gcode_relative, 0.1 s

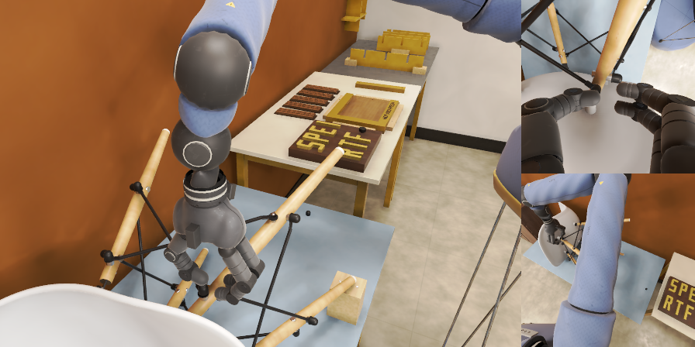R 733 49 389, 0 0 -100, -89 45 0, 21, tips 0 -23 158, 15 21 160, -15 21 160. Base. Camera 686 528 889, -5 -86 -51, -100 6 0

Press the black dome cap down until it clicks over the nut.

G4 P0
